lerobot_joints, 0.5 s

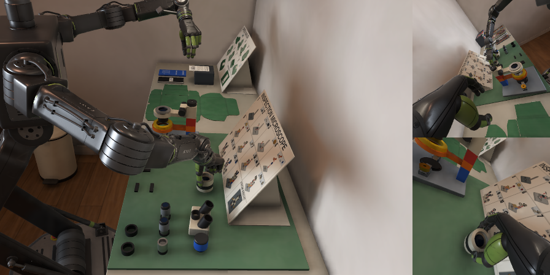R joints 79 53 -109 95 80 -26 0, 505 -211 58, 0 0 -100, 72 70 -1, 48, tips 14 16 124, 25 78 125, 6 80 125, -10 40 58, -21 40 53. L joints 88 44 -72 49 124 -92 -76, 569 290 313, 1 -18 -98, -9 98 -18, 51, tips 15 -14 124, 24 -80 125, 6 -80 125, -10 -41 66, -21 -39 59. Torso joints 437. Base. Camera 205 -1029 778, 28 79 -54, 95 -30 6
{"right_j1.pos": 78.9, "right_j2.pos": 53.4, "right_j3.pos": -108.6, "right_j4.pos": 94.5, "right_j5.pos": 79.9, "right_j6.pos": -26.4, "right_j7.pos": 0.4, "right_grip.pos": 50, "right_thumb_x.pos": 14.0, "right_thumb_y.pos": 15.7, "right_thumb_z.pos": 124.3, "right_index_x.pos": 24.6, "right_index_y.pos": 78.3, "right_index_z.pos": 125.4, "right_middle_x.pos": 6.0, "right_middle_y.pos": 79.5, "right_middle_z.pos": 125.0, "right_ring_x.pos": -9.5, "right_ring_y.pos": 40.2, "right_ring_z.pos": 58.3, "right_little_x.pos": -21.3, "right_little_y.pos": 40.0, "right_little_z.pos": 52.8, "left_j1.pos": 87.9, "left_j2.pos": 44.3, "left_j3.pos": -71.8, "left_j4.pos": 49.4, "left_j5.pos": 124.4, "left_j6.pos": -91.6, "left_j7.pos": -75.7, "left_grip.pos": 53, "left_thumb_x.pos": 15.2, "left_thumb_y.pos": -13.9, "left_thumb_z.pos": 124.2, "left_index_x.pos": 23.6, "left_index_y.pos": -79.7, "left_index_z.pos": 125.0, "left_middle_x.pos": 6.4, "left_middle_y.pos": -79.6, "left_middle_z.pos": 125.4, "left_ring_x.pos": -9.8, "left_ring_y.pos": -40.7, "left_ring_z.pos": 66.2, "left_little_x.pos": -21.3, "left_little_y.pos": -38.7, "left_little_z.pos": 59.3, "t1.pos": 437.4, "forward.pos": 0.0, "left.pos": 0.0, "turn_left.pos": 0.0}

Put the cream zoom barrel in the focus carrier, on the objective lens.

{"right_j1.pos": 86.8, "right_j2.pos": 54.6, "right_j3.pos": -106.0, "right_j4.pos": 104.2, "right_j5.pos": 76.5, "right_j6.pos": -36.0, "right_j7.pos": 10.8, "right_grip.pos": 35, "right_thumb_x.pos": 18.1, "right_thumb_y.pos": 44.6, "right_thumb_z.pos": 117.3, "right_index_x.pos": 22.7, "right_index_y.pos": 63.5, "right_index_z.pos": 123.1, "right_middle_x.pos": 5.9, "right_middle_y.pos": 63.9, "right_middle_z.pos": 121.2, "right_ring_x.pos": -10.5, "right_ring_y.pos": 41.8, "right_ring_z.pos": 56.8, "right_little_x.pos": -21.1, "right_little_y.pos": 40.6, "right_little_z.pos": 52.0, "left_j1.pos": 87.8, "left_j2.pos": 44.4, "left_j3.pos": -71.8, "left_j4.pos": 49.5, "left_j5.pos": 124.4, "left_j6.pos": -91.5, "left_j7.pos": -75.8, "left_grip.pos": 53, "left_thumb_x.pos": 15.2, "left_thumb_y.pos": -14.0, "left_thumb_z.pos": 124.3, "left_index_x.pos": 23.7, "left_index_y.pos": -79.5, "left_index_z.pos": 125.0, "left_middle_x.pos": 6.4, "left_middle_y.pos": -79.3, "left_middle_z.pos": 125.4, "left_ring_x.pos": -9.8, "left_ring_y.pos": -40.7, "left_ring_z.pos": 66.4, "left_little_x.pos": -20.6, "left_little_y.pos": -38.8, "left_little_z.pos": 58.9, "t1.pos": 438.9, "forward.pos": 0.1, "left.pos": -0.1, "turn_left.pos": 0.0}
